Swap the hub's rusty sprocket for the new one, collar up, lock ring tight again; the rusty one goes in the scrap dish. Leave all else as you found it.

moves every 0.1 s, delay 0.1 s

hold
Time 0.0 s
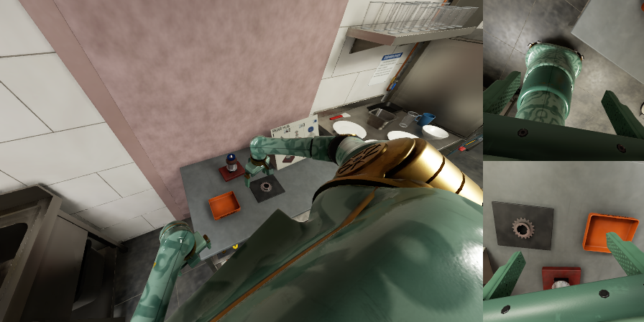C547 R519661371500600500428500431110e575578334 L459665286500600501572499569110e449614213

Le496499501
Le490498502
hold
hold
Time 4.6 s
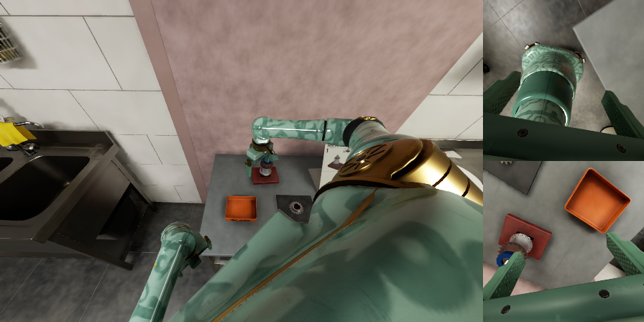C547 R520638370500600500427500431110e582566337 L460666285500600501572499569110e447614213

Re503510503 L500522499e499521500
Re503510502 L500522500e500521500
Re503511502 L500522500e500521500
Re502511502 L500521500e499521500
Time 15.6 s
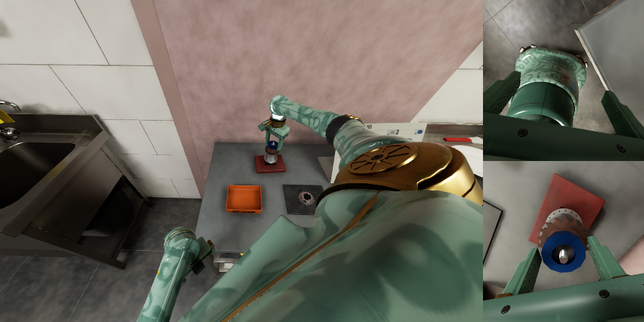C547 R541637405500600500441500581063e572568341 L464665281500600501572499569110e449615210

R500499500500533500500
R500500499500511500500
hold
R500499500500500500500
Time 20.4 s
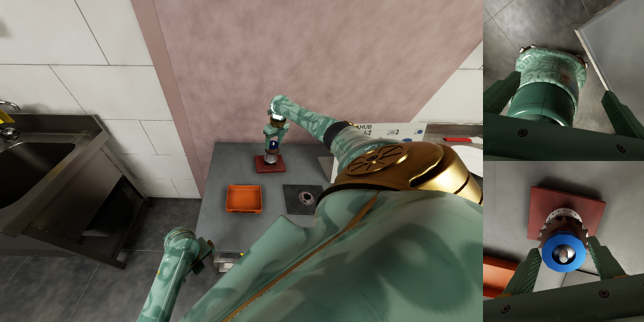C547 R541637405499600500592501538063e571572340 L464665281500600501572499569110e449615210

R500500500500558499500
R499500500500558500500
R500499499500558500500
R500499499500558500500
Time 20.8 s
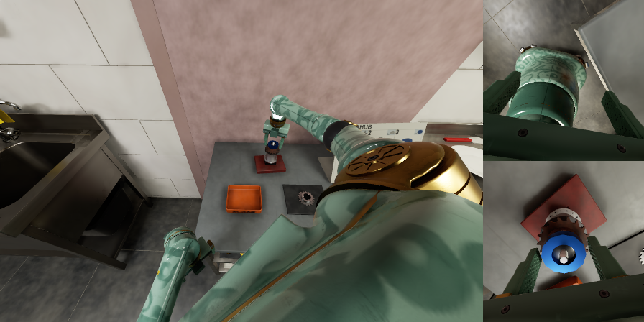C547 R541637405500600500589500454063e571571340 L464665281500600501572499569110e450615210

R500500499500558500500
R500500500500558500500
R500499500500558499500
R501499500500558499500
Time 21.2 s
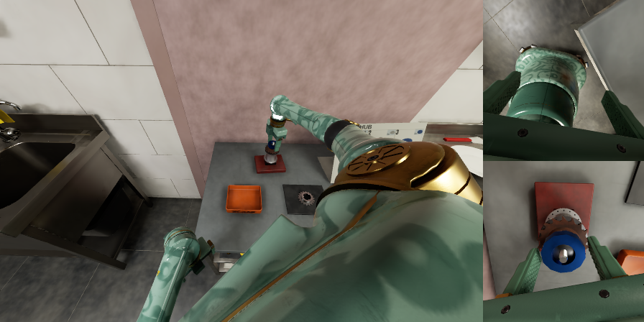C547 R541637405500600500521500402063e571571340 L464665281500600501572499569110e449615210

R501499499500557500500
R500499499500558500500
R500500499500559500500
R500500500500558500500
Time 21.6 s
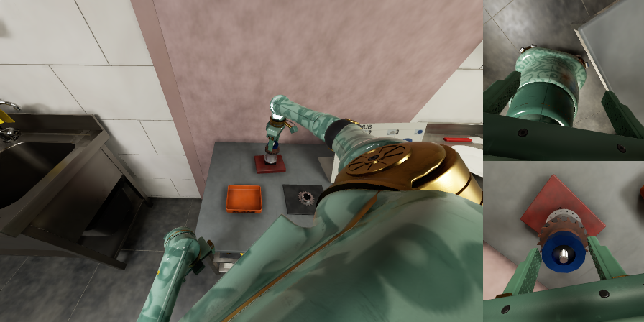C547 R541637405500600500439500421063e571570340 L464665281500600501572499569110e449615210

R500499500500558500500
R500499500500557500500
R500499499500558500500
R500499499500559500500
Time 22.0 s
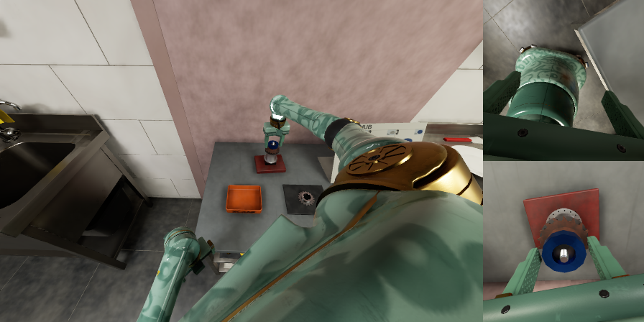C547 R541637405500600500400500495063e571570340 L464665281500600501572499569110e449615210

R500499500500558500500
R500499500500558500500
R500499499500558500500
R500499499500557500500
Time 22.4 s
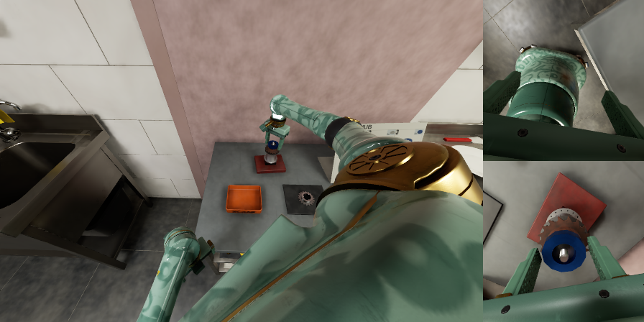C547 R541637405500600500433500574063e571569340 L464665281500600501572499569110e449615210

R500500500500544500500
R500500500500522500500
hold
hold
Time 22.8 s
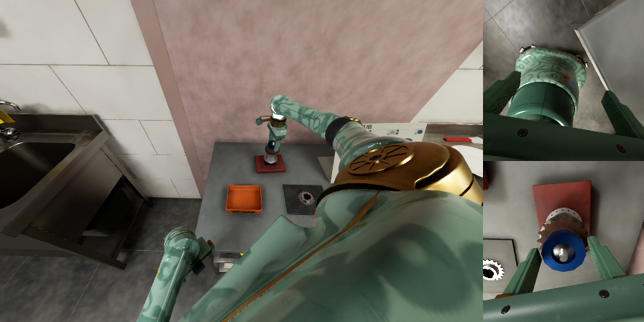C547 R541637405500600499478501598063e572569341 L464665281500600501572499569110e449615210

hold
hold
R500499500500500500460
R500499500500500500460
R500500499500500500460
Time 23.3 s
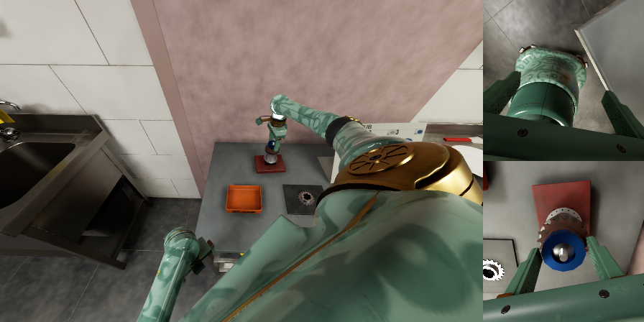C547 R541636405500600499478500598052e572569341 L464665281500600501572499569110e449615210

R500500499500500500490
R500500499500488500490
R500500499500466500490
R500500499500451500500
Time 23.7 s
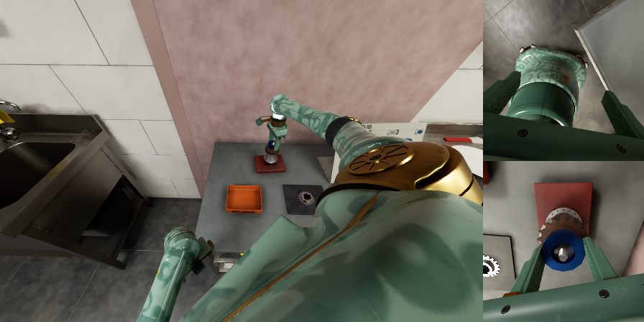C547 R541636405500600500465500594051e572569341 L464665281500600501572499569110e449615210

R500500499500447500500
R500500499500446500500
R500500499500446500500
R500500499500446500500
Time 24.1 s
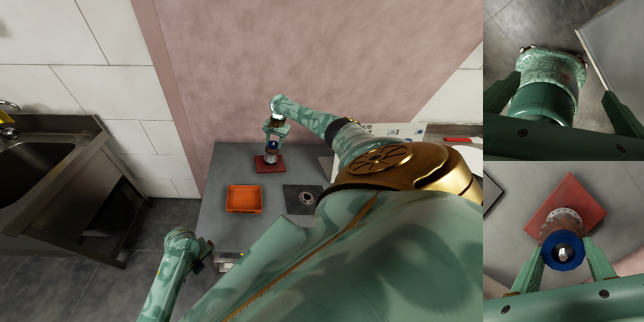C547 R541636405500600500409500541051e571569340 L464665281500600501572499569110e449615210

R500500499500446500500
R501500499500446501500
R501500499500446501500
R501499500500447500500
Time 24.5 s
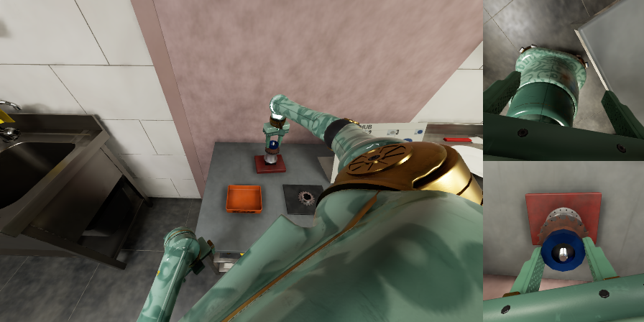C547 R541636405500600500407501462051e571570340 L464665281500600501572499569110e450615210

R501499500499447500500
R501500500499446500500
R502500500499446500500
R502500500500446500500
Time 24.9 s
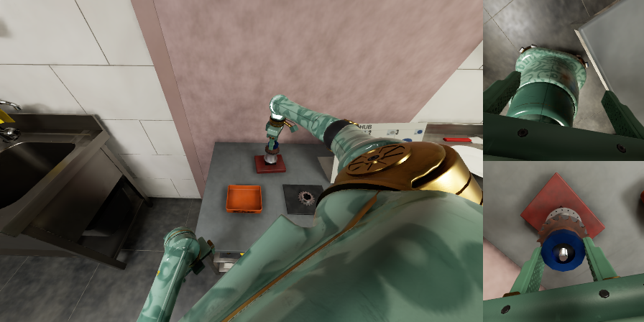C547 R541636405500600501463501407051e571571340 L464665281500600501572499569110e450615210

R501500500500447500500
R501500500500447500500
R501500501500446500500
R501500501500446500500
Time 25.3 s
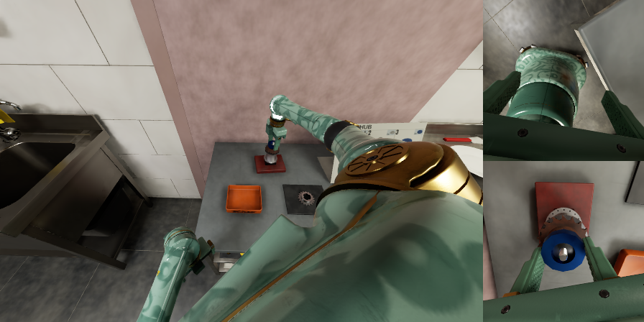C547 R541636405500600501541501409051e571571340 L464665281500600501572499569110e450615210

R501499500500446500500
R500499500500447500500
R500499500500447500500
R500500501500447500500
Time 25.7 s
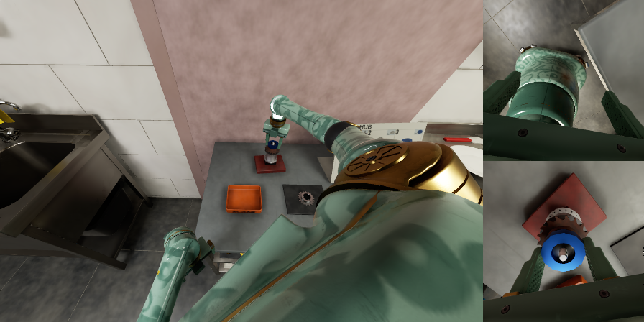C547 R541636405499600501594501467051e571572339 L464665281500600501572499569110e449615210

R500500500500447500500
R500500500500446500500
R499500500500446500500
R499500500500459500500
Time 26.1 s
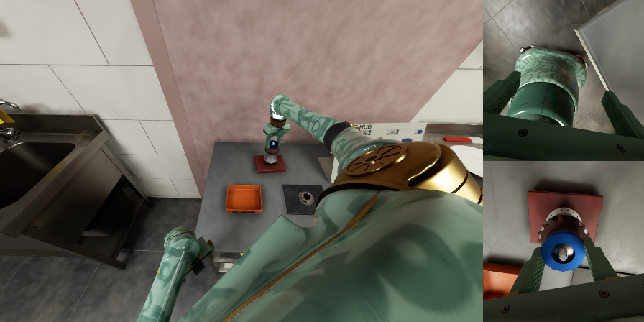C547 R541636405499600500593501536051e571572339 L464665281500600501572499569110e449615210

R499500500500480500500
R499500500500495500500
hold
R499500500500500500500
